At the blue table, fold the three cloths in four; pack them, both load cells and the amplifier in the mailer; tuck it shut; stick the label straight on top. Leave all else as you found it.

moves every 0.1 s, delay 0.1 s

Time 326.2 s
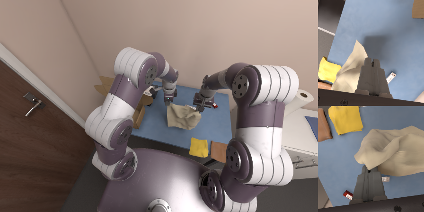C555 R557653349500600501403500525002e555549300 L512653361500600501499499600002e485551317

hold
hold
hold
hold
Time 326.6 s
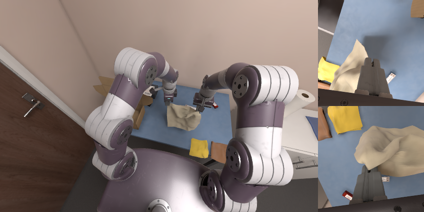C556 R557654347500600499403500525002e554549295 L512655359500600500499500600002e485551313

hold
hold
hold
hold
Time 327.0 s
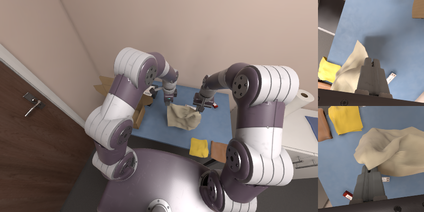C555 R557653348500600500403500524002e555549297 L512654360500600500499500600002e485551314

hold
R500498498508500500500 L499498498503499498500
R500497499515500500500 L498497499505499497500
R500496500519500499500 L498496500506498496500
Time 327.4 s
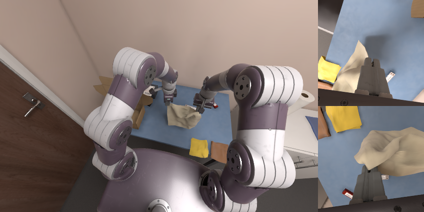C555 R557653347500600507403499525002e554548295 L511654359502600503498497600002e484551313

R500496501519500499500 L498495501507498496500
R499497501519500499500 L498497501507498496500
R499497501519500499500 L498497501507499496500
R500496501519500499500 L499496501507499496500
